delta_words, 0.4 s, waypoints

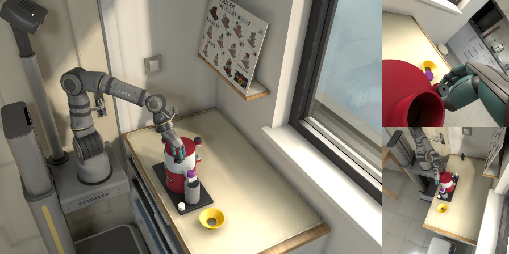R -55 944 1015, -1 100 1, 60 1 -80, 29, tips 14 19 105, 18 60 106, 3 60 106. Base. Camera 1177, 0 62 78, 100 0 0

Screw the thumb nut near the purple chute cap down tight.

R left 1 up 2 near 2 ccw 55 open 1t499499500i500499500m500500500 B500500500
